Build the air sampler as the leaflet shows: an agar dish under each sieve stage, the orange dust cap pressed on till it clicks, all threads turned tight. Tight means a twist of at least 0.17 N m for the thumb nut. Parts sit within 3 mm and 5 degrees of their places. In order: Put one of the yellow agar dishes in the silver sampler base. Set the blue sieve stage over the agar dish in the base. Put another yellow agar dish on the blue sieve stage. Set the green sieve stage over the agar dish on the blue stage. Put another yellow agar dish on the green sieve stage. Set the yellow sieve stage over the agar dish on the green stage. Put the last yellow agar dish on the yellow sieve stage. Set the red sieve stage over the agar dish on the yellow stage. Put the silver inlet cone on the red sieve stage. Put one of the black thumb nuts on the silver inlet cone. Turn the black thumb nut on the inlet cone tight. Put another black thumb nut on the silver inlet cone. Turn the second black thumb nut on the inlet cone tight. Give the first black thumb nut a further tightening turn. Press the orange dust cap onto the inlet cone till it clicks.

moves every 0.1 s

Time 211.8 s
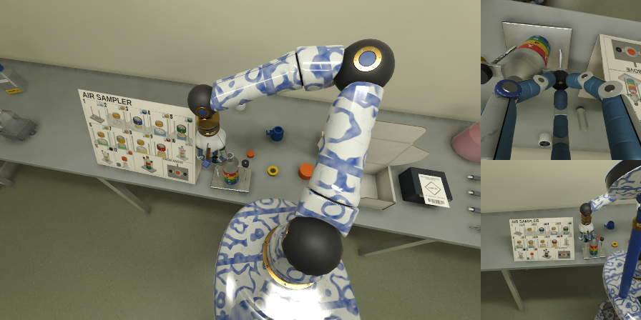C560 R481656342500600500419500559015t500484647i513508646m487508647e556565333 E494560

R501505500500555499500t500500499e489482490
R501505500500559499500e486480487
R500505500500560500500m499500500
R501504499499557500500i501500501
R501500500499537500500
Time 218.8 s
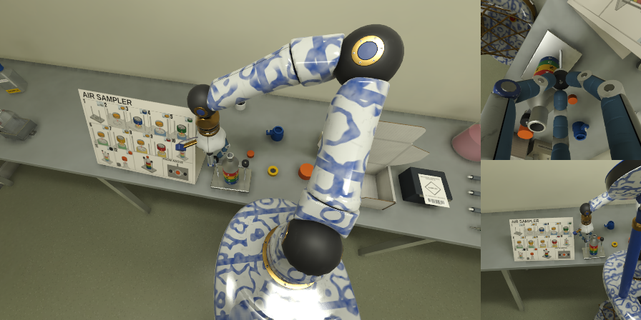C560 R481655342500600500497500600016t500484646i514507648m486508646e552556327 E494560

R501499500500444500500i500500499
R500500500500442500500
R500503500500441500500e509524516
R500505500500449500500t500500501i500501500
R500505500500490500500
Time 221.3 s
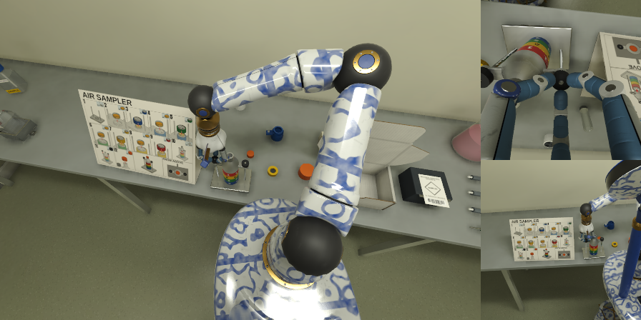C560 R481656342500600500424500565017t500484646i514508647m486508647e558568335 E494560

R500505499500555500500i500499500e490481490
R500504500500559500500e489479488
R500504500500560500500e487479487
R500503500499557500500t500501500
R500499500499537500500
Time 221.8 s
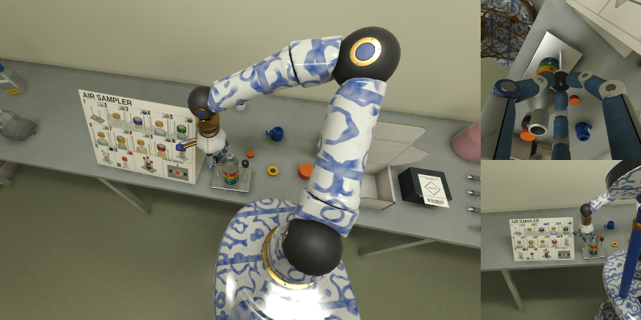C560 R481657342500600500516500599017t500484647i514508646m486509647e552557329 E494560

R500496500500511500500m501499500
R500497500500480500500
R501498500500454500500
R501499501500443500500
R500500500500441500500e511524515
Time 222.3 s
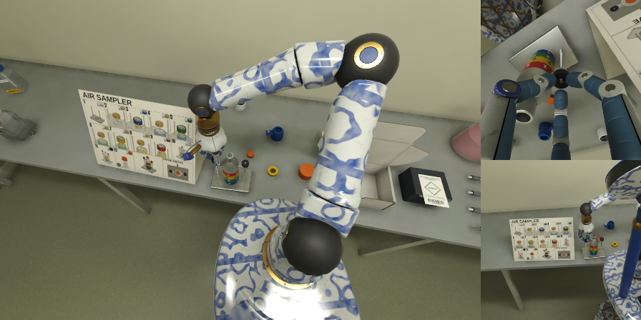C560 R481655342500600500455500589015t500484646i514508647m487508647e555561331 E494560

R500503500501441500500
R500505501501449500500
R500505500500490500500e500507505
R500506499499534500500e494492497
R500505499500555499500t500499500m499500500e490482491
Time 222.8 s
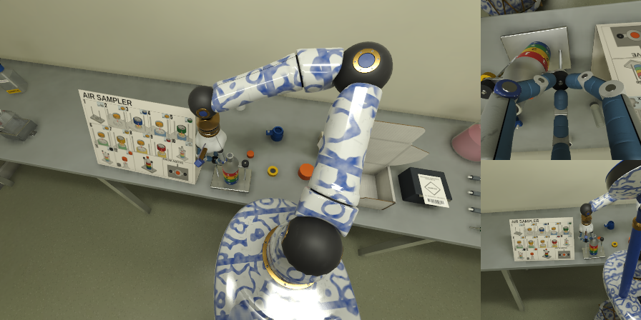C560 R481657342499600500439500579015t500485646i513508645m487508647e557567335 E494560

R501505500500560499500
R501505500499560500500
R501504500499556500500i502500502
R501500500500537499500
R500497499500511499500t500500501i502501503
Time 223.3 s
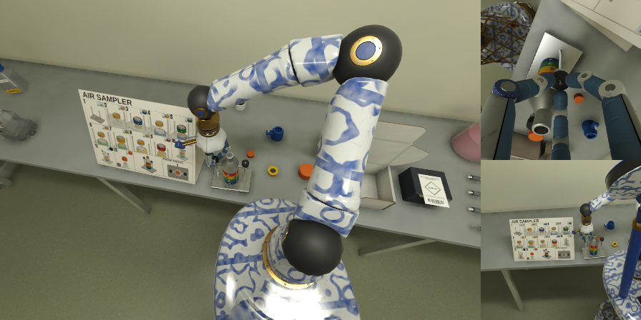C560 R481656342500600500520500598016t500484646i514507646m486508646e552556328 E494560

R500497500500480500500i502501502
R501499500500455500500e513519513
R500500500500444500500i499500499
R500500500500441500500
R500502500500441500500t500500499
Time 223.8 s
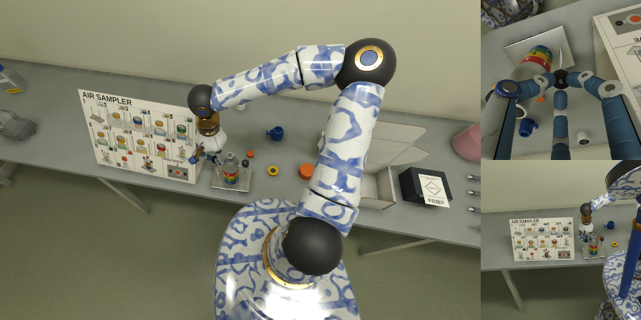C560 R481655342500600500436500577016t500484647i514508647m486508646e557564333 E494560

R500504500500449500500e507522513
R500505500500490500500e500508505
R500505500500534499500e494490496
R501505500500555499500e490481491
R501505500500559500500i501500501e489479488
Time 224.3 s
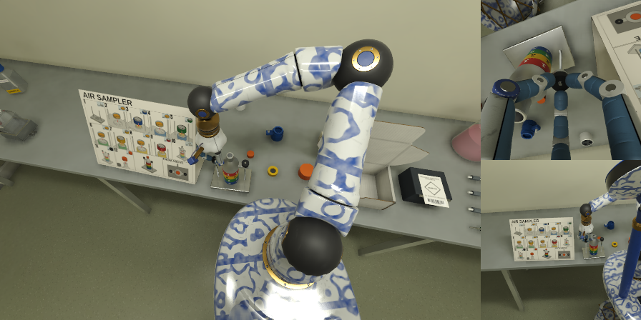C560 R481657342500600500457500591016t500483646i513508646m486508646e556566334 E494560

R501504500499560500500e488479487
R501503500499557500500t500501501e487481487
R501500500500536499500
R501497500500511500500i501501502
R500497500500480500500m501499500
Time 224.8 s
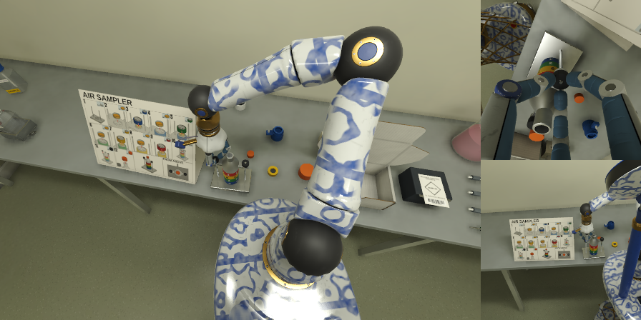C560 R481656342500600500515500599017t500484647i515508647m486508647e553557328 E494560

R500498500500455500500m501500500
R500499500500444500500i499500499
R500500500500441500500e511524515
R500502500500440500500
R500505500500450500500
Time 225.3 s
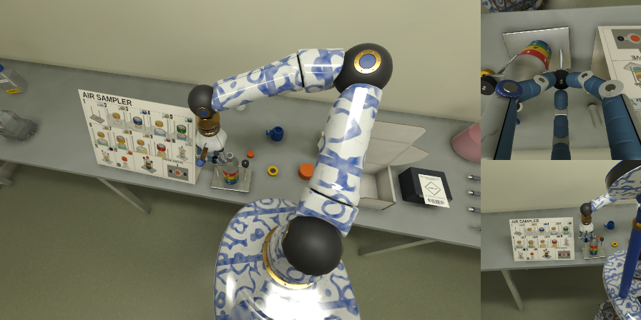C560 R481656342500600500421500562015t500484647i514508646m486508646e558568335 E494560

R500505500500491500500e500507504
R500505500500534499500t500500499e494491496
R500505500500555499500e490482491
R500505500500559499500i501500502m499499500e489480489
R501505500500560500500i502501502e488479487
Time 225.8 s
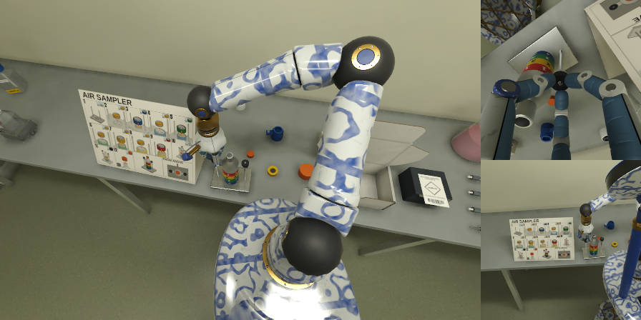C560 R481657342500600500479500598015t500484646i513506645m486509646e555564333 E494560

R501504500500556500500i502502503e489480487
R501500500499537500500
R501497500499516500500
R501497500i501504502m499498500
Ri500501500m500499500
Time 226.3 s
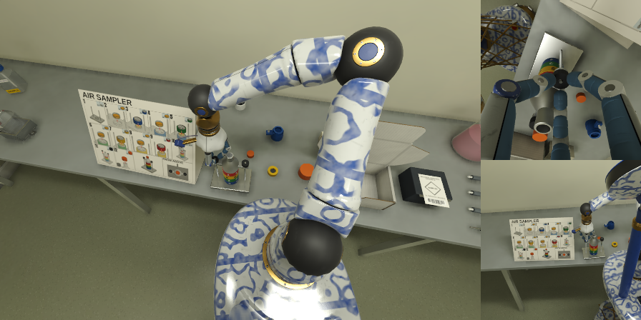C560 R481656342500600500523500597017t500484646i515509648m485507646e553557328 E494560

Ri499500499m501500500
Ri499499499m501501500
R500500500500497500500t500497500i502501499m498502500
R500500500500479500500t500491500i507504499m493505500
R500500500501459500500i508504500m492504500
R500500500501450500500i506503500
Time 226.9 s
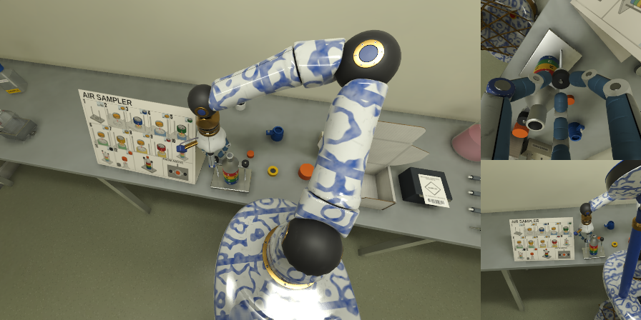C560 R481656342500600500491500600028t500477646i519511646m481511646e555560330 E494560

R500501500500449500500e509522514
R500503500500450500500m499501500
R500504501500455500500
R500502500500473499500
R500501500500490499500
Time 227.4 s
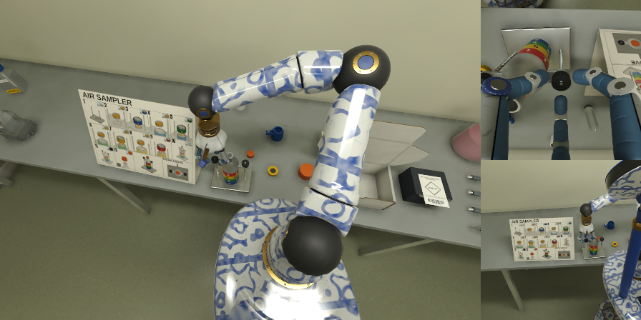C560 R481657342500600500422500562034t500475646i522512646m478512646e558569336 E494560

hold
hold
R500504500500502500500t500502500i498499500m502499500
R500507499t500504500i496498500m504498500
R500505499
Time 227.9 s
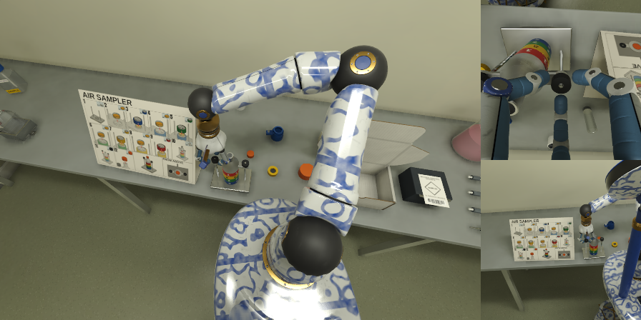C560 R481659342501600500421501562031t500477646i520512646m480512646e558570336 E494560

R500502500500503501500t500504500i496498500m504498500
R500500500500509501500t500504500i496498500m504498500e501500500
R500500500500514500500t500504500i496498500m504498500
R500500500500516500500t500504500i496497500m504497500
R500500500500517500500t500503499i495497498m504497498
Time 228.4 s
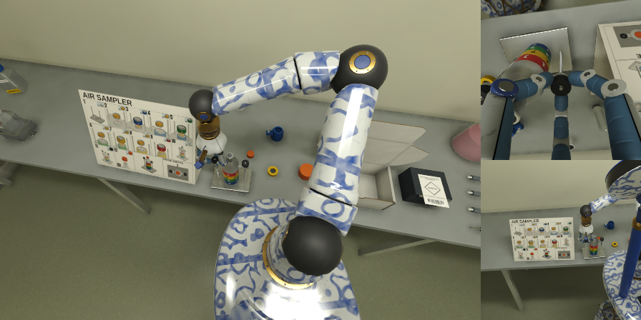C560 R481659342500600500434500575021t500481647i517509647m484510647e557569336 E494560

R500500500500517500500t500510495i486493493m512492493
R500500500500517500500t500516491i478490486m520487486
R500500500500517500500t500518490i476490485m520485486e498496497
R500499500500517500500t500517491
R500499500500517500500
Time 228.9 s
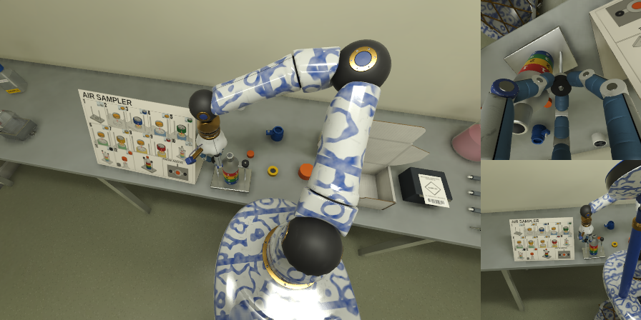C560 R481659342500600500462500592018t500483646i516508646m486510646e556565334 E494560

R500499500500517500500
R500499500500517500500
R500499500500517500500
R500499500500516500500
R500499500500517500500e498496498
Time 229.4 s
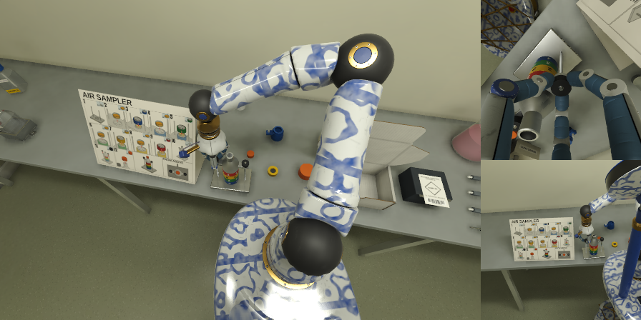C560 R481659342500600500493500600018t500483646i516507646m486510646e554562332 E494560

R500499500500517500500i477491486m518485487
R500499500500516500500
R500499500500510500500
hold
Ri476492486m518484487
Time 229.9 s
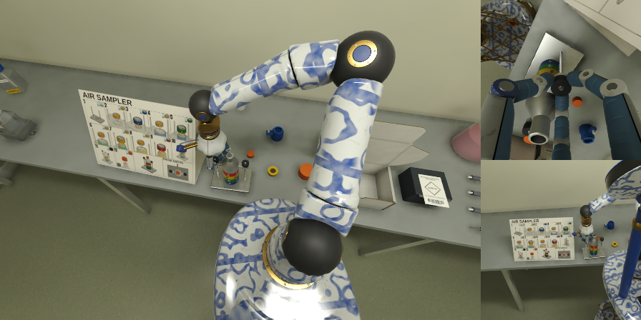C560 R481659342500600500515500599018t500483646i516507646m486510646e553560331 E494560

hold
hold
hold
hold
R500498500i476492486m518483487
hold
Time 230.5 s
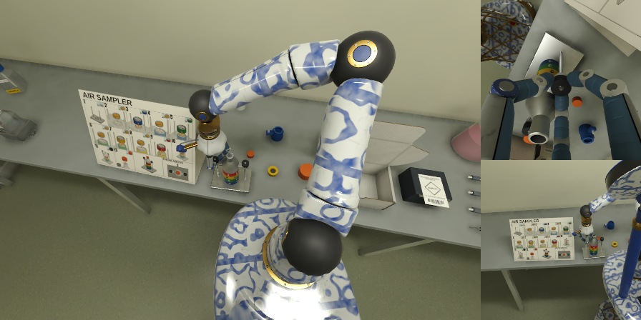C560 R481659342500600500514500599018t500483646i516508646m486509646e553560331 E494560

hold
R500498500500499500500t500513494i482493490m514488491
R500499500500494500500t500504498i493498497m505495497
R500499500500479500500t500499500i501500500m500501500
R500498500500463500500t500499500i501500500m499501500
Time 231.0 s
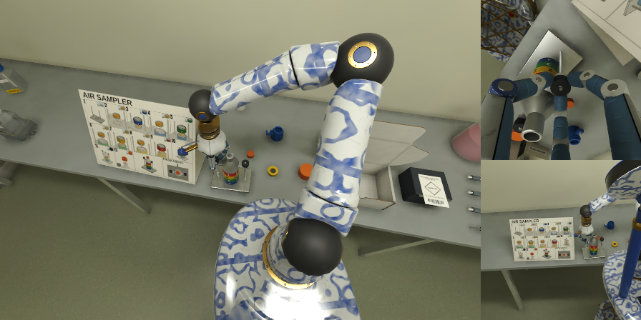C560 R481659342500600500491500600021t500481646i516509647m484509646e554562332 E494560

R501499500500455500500t500499500i502500500m499502500
R501500500500454500500t500498500i502500500e509519510
R500500500500455500500t500498499i503500499m498502499
R500500500500460500500m498501500
R500500500501476500500t500499500i502501500
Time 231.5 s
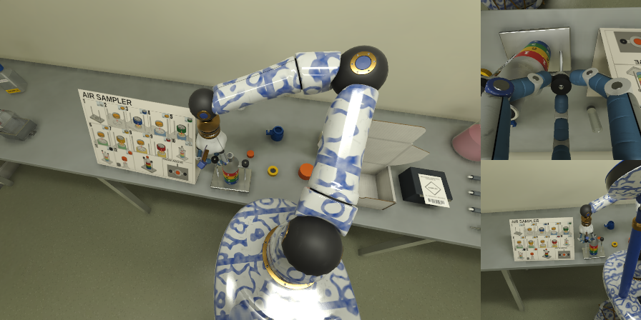C560 R481659342500600500423500563027t500478646i519510646m482511646e558570336 E494560

hold
Rt500499501i501501501m498500501
Ri500501500m498500500
Rt500499500i500501500
Rt500499500i500501500
Rt500505500i496498500m504498500
R500500500500502500500t500505500
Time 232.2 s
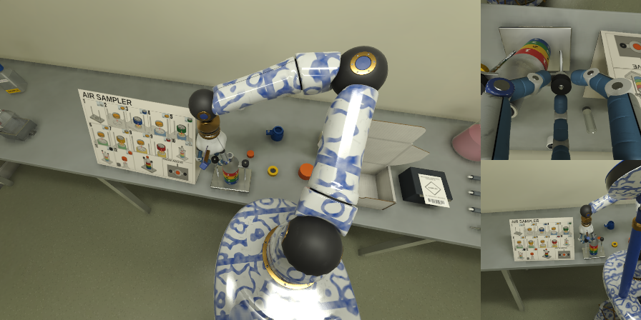C560 R481659342500600500421500562026t500479647i519510647m481511646e558570336 E494560

R500500500500503500500t500505500i496498500
Rt500501500m504498500
R500499500500505500500i500501500m504498500
R500500500499511500500t500502499i498499499m501499499e499499500
R500500499499516500500t500509496i489494495m509495495
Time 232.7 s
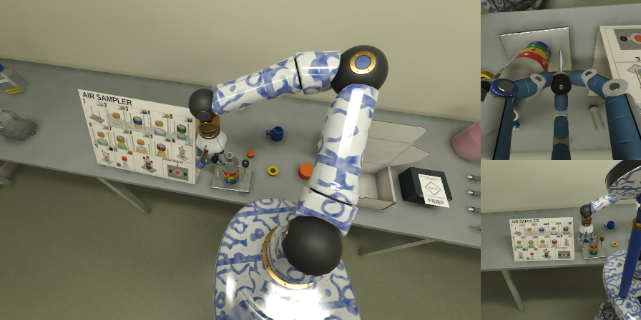C560 R481659342500600500430500572022t500481647i518510647m484510647e558570336 E494560

R500500499500517500500t500515493i481489490m516490490
R500500499500517500500i483491491m515490492
R500499500500517500500m514490492
R500499500500517500500t500513494i482492490m514488491e498496498
R499499500500517500500t500515492i479492488m515486489
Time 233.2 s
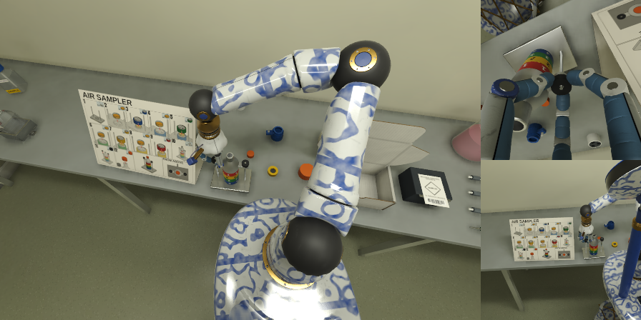C560 R481659342500600500457500590019t500483646i517506646m488511646e556567335 E494560

R499499500500517500500t500517492i476491487m516484488
R499499500500517500500t500518491i475492486m517483487
R500499500500515500500m516483487
R500499500500510500500i475493487
R500499500500507500500
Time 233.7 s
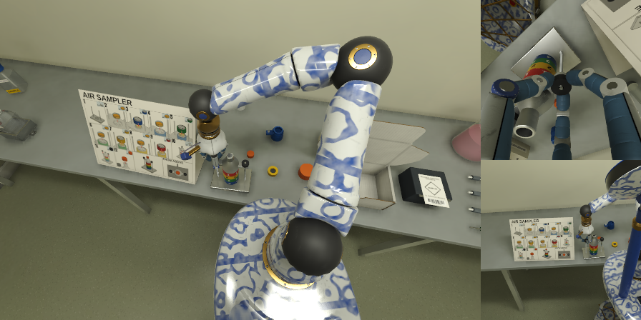C560 R481659342500600500481501598018t500483646i517506646m488511645e555564333 E494560

R499499500500506500500i475494486m515482487
R499499500500506500500
R500499500501506500500
R500499500501506500500i475494486m515481487
R500499500500506500500
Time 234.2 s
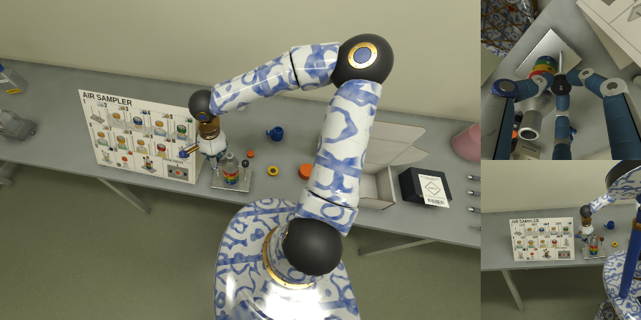C560 R481659342500600500491500600018t500483646i516506646m487510645e554562332 E494560

R500499500500506500500
R500499500500506500500i474495486m515480487
R500499500500506500500
R500499500500506500500
R500499500500506500500
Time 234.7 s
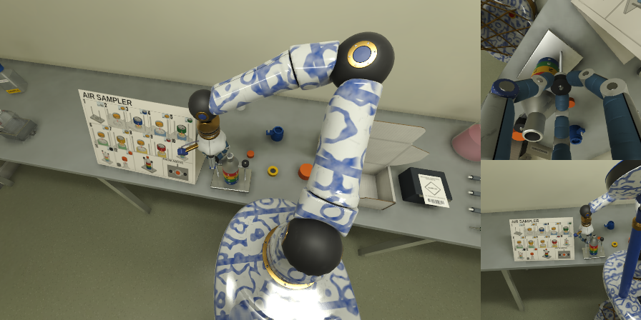C560 R481659342500600500502500600018t500483646i516507646m487510646e553561331 E494560

R500499500500506500500t501518491i474496486m515479487e501500500
R500499500500507500500
R500499500500507500500
R500499500500506500500
R500500500500500500500
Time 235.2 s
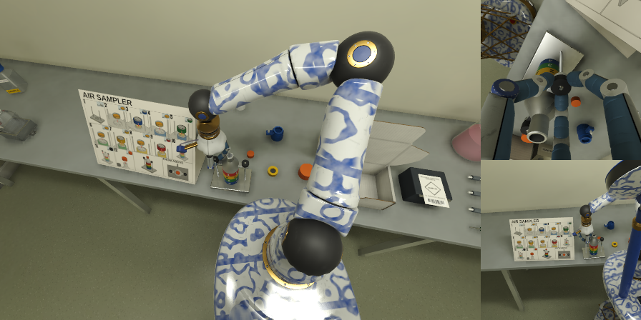C560 R481659342500600500511500599018t500483646i516507646m486509646e553561331 E494560

hold
hold
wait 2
R500499500500500500500t501516492i478492488m517484488
Rt500507497i489498496m507492496
R500499500500500501500t500499500i500501500m500499500
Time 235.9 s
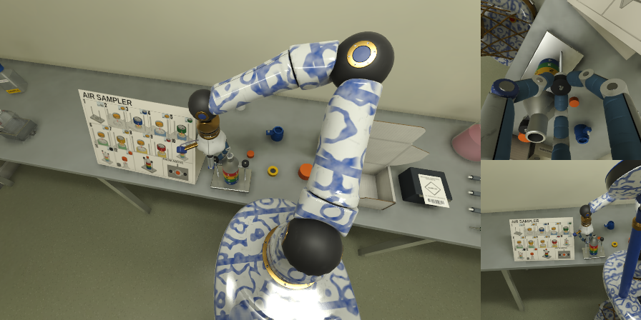C560 R481659342500600500508500600019t500482646i516507646m486509646e553561331 E494560

R500498499500499501500i501501500m499500500
R500494499500499500500t500499500m498500500
R500489500t500498499i501501499m498500499
R500487500500499500500t500496499i502502499m497501499
R500489500t500492500i506505500m493504500
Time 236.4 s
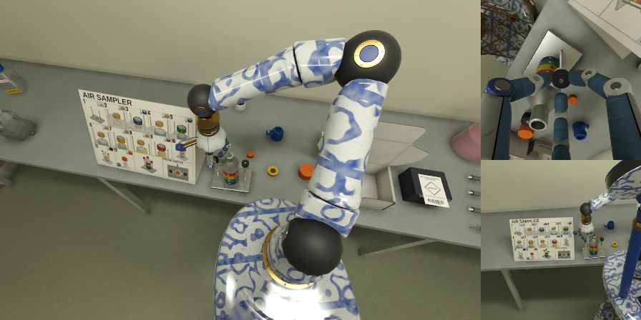C560 R481655341500600500506500600026t500478646i519509646m482511646e554559330 E494560

R500494500i506505501
Rm495503501
hold
Rt500499500
Rm499500500
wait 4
R501488500500497500500i499499500m501499500
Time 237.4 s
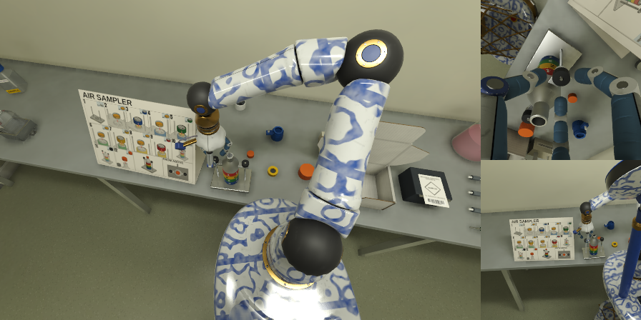C560 R481654341500600500506500600039t500472646i524514647m476514647e555559329 E494560

R502475500501493500500t500505498i493496497m507496497
R504469499501482500500t500501500i498499500m502499500
R507470499500471499500t500504499i495497498m505497498e516504498
R510475499500467499500t500509497i488494495m512493495e518509501
R512480499500468500500t500500501i499500500m501500500e518510501
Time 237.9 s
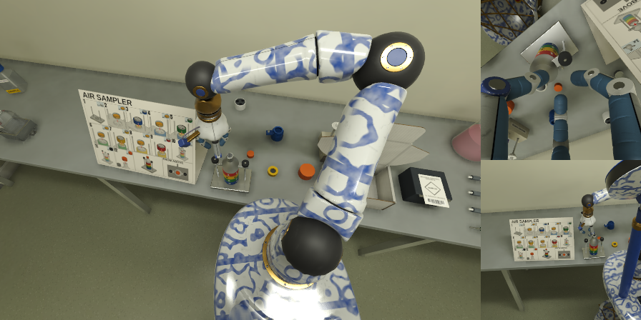C560 R484639341500600501468499595026t500477645i517510644m483510644e562558326 E494560

R514485498500469500500i505503502m495503502e519511501
R516490497500470499500e519512501
R519494497499469499500m495503502e520515502
R520496497499467499500e521517502
R521500497500466499500e521519502
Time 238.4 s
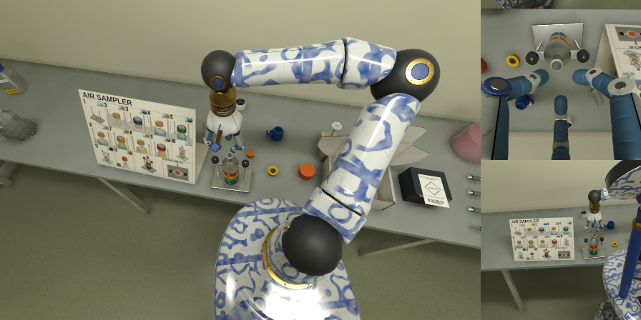C560 R493634340500600500420500560034t500475647i522513646m478513646e574566327 E494560

R521503497500467499500e521521502
R519507497500469499500e519521502
R517510497500470500500e516521502
R514514498500469500500e514514498
R513519498500468499500e511508496
